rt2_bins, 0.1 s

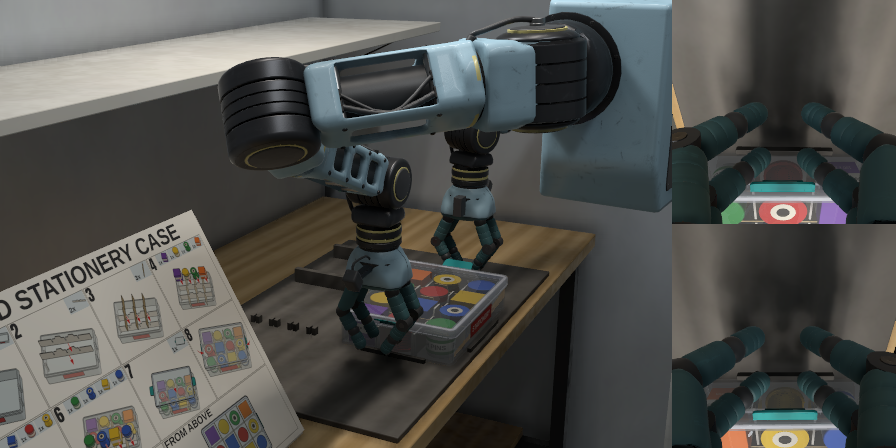R 354 -189 57, 0 3 -100, -99 -11 0, 23, tips 19 -20 130, 19 19 130, -19 18 130, -19 -19 130. L 316 145 58, 1 -3 -100, 99 11 0, 22, tips 19 19 130, 19 -19 130, -19 -17 130, -19 18 130. Base. Camera -291 1129 580, 54 -79 -30, -83 -56 -1

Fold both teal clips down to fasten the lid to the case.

0 128 128 134 137 127 128 218 128 127 129 128 131 130 128 132 130 128 125 130 128 127 133 120 127 128 227 128 128 128 128 128 128 128 128 128 128 129 128 128 128 128
